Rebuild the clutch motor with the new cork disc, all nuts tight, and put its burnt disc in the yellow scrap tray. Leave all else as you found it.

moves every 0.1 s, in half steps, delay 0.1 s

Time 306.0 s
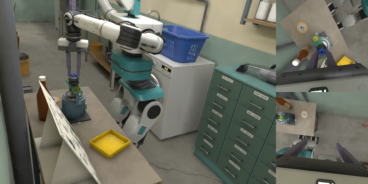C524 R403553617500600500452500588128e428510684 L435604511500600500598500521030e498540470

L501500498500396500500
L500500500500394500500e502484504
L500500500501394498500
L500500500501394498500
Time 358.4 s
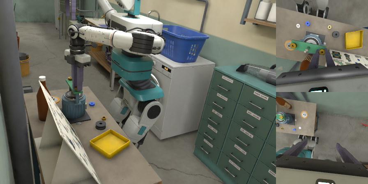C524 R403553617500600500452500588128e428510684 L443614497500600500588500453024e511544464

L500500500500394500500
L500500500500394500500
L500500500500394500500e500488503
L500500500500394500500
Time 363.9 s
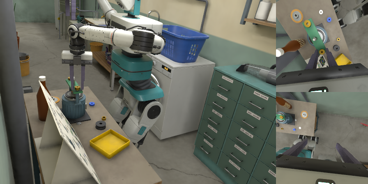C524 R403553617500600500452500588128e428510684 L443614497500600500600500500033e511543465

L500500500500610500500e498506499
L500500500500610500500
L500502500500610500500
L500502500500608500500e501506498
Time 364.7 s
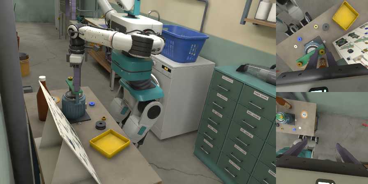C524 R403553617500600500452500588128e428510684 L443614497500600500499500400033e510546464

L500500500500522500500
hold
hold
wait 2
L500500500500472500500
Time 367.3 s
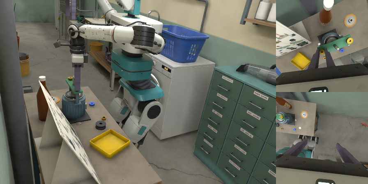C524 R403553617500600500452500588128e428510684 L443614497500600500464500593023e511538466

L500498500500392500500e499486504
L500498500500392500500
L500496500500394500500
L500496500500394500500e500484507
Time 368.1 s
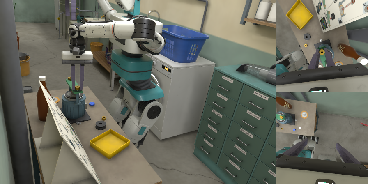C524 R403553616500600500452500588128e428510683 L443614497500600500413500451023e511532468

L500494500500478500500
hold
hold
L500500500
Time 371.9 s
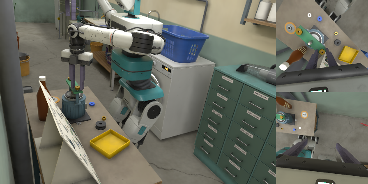C524 R403553617500600500452500588128e428510684 L443614497500600500593500463033e510544465

L500500500502610501500
L500500500500610500500e501506498
L500500500499610502500
L500500500500608500467
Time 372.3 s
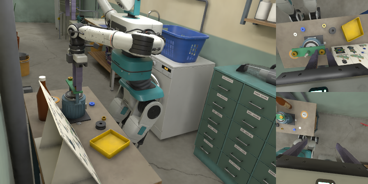C524 R403553617500600500452500588128e428510684 L443614497500600500544500410033e510545464

L500500500500586500500e497502500
L500500500500554500500
L500500500500526500500
L500500500500510500500
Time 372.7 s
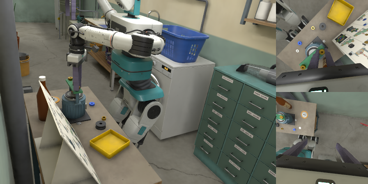C524 R403553617500600500452500588128e428510683 L443614497500600500490500401024e510546464

hold
hold
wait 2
L500500500500472500500
L500500500500442500500
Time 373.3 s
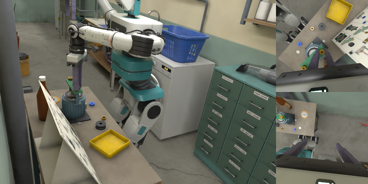C524 R403553617500600500452500588128e428510684 L443614497500600500491500400024e510546464

L500500500500418500500e502492501
L500500500500402500500
L500500500500396500500
L500500500500394500500e502490501
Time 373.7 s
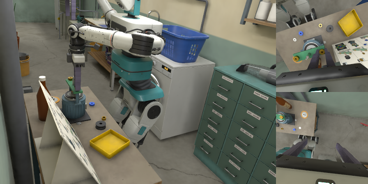C524 R403553617500600500452500588128e428510683 L443614497500600500545500411024e511545464

L500500500500394500500
L500500500500394500500
L500500500500392500500e500490503
L500500500500392500500
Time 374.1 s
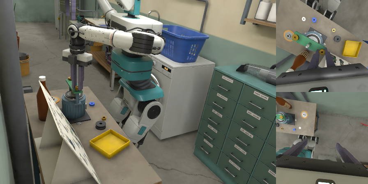C524 R403553617500600500452500588128e428510684 L443614497500600500598500481024e511543465

L500500500500394500500
L500500500500394500500e498490503
L500500500500394500500
L500500500500394500500
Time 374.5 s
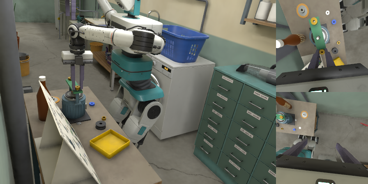C524 R403553617500600500452500588128e428510683 L443614497500600500587500550024e511542465

L500500500500394500500e496488505
L500500500500394500500
L500500500500392500500
L500500500500392500500e500488503
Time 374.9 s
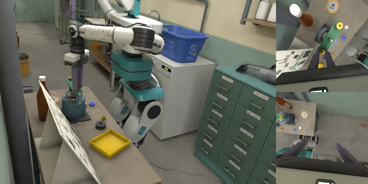C524 R403553617500600500452500588128e428510683 L443614497500600500524500597024e511540466

L500500500500394500500
L500500500500394500500
L500498500500394500500e501484506
L500498500500394500500
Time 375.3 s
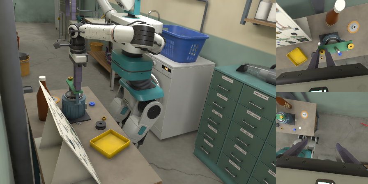C524 R403553617500600500452500588128e428510684 L443614497500600500446500584024e511538466

L500496500500394500500
L500498500500394500500e499488504
L500498500500394500500
L500498500500394500500
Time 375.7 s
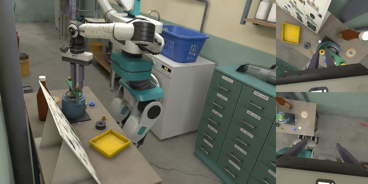C524 R403553617500600500452500588128e428510683 L443613497500600500400500509024e511534467

L500498500500392500500e501484506
L500498500500400500500
L499498502499438502500
L500500500
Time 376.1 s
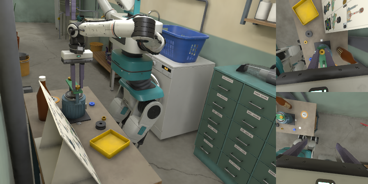C524 R403553617500600500452500588128e428510684 L443613497500600500421500438024e511531468

L500500500500498500500
hold
L500498500
L500492500
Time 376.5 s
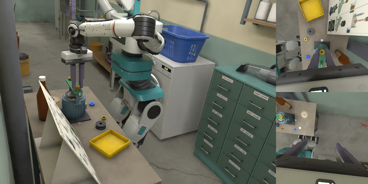C524 R403553617500600500452500588128e428510684 L443613497500600500424500435024e511531468

L501482498500502500500
L505470494500510500500
L508464489500518500500
L513480482500526500500
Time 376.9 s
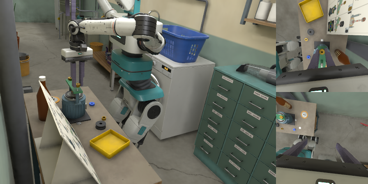C524 R403553617500600500452500588128e428510684 L444608496500600500420500440024e513530468

L515502479500534500500e522506494
L518514479501538498500e520510493
L517514480500536500500
L516516482500536500500
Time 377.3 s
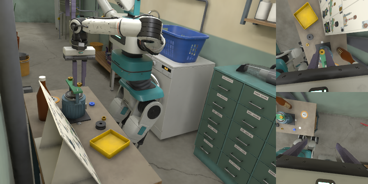C524 R403553617500600500452500588128e428510683 L447608492500600500407500462024e518533466

L513518482500536500500
L513518482500536500500
L513518482500536500500
L513520482498536499500
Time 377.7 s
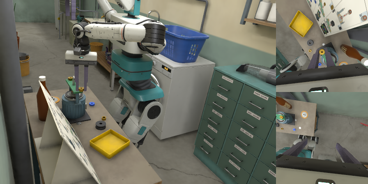C524 R403553617500600500452500588128e428510683 L450612488500600500401500489024e522537464

L513520485498536499500
L513520485500536500500e515508496
L512520484500536500500
L512522484500536500500
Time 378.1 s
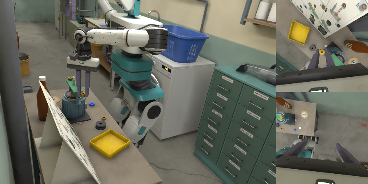C524 R403553617500600500452500588128e428510683 L453616485500600500401500513024e524539464

L511524485500536500500
L511522485500536500500
L511522485500536500500
L509524487500536500500
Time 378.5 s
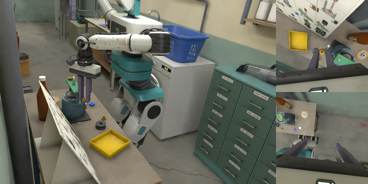C524 R403553617500600500452500588128e428510684 L455622481500600500410500544024e528543462

L511524488500536500500
L512524487500536500500
L511524485500536500500e511508498
L509526487500536500500e508506499
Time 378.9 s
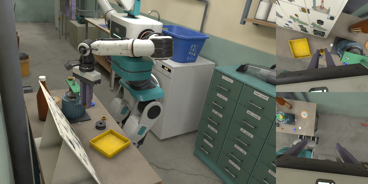C524 R403553617500600500452500588128e428510684 L458627478500600500426500567024e530546462

L509526487500536500500e508508499
L509526487500536500500
L509526487499536502500
L509526487500536500500
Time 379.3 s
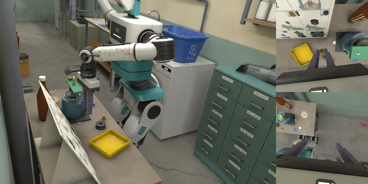C524 R403553617500600500452500588128e428510683 L460633475500600500447500585024e532548461

L510526490500536500500
L508526489500536500500
L511526488500538500500
L509528487500536500500
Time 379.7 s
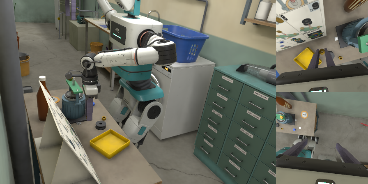C524 R403553617500600500452500588128e428510683 L462639472500600500473500596024e534551461

L508534489499534502500
L507546490499532502500
L506554492500526500500
L504554495500514500500
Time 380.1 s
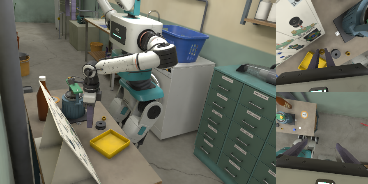C524 R403553617500600500452500588128e428510683 L464648470500600500498500600024e533555461

L501550498
L502538501
L500524500
L500510500
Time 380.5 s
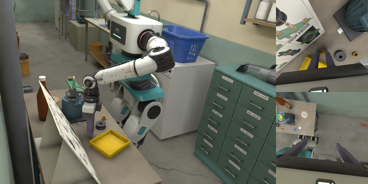C524 R403553617500600500452500588128e428510683 L464658470500600500502500600024e531557460

hold
hold
L500502500500500500516
hold
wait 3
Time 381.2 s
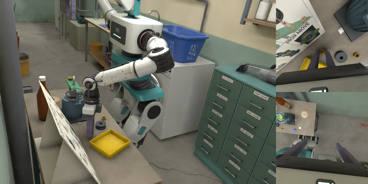C524 R403553617500600500452500588128e428510683 L464658470500600500502500600024e531557460

hold
hold
hold
L500482500
L500462503500502500500
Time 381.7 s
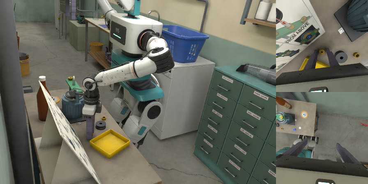C524 R403553617500600500452500588128e428510683 L464658470500600500502500600040e531557460

L499444514501506498500
L497436528501512498500
L497434552500524500500
L497438572500534500500
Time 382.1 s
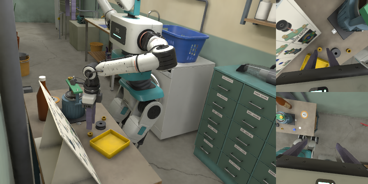C524 R403553617500600500452500588128e428510683 L464644476500600500512500599040e534554461

L496440581500538500500
L494442582500538500500
L496442584501538498500e465468504
L497442582501538498500e457462508
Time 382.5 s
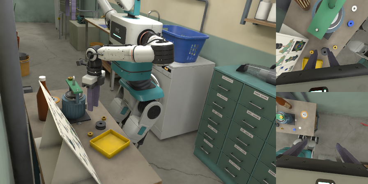C524 R403553617500600500452500588128e428510683 L463631494500600500540500591040e529548461

L492442579501538498500
L487444575501538498500
L478448568502538501500
L470452562502538501500
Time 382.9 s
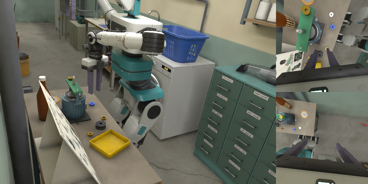C524 R403553617500600500452500588128e428510683 L461619509500600499562500578040e521542463

L460456552501538498500
L448460544501538498500e436470527
L437466536502536501500e439474530
L430468528502536501500
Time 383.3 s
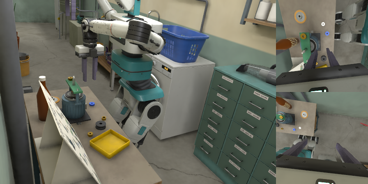C524 R403553617500600500452500588128e428510683 L451610520500600500582500557040e507535468

L421472519500538500500
L415480512500538500500
L424504506502530501500
L442528502500522503500
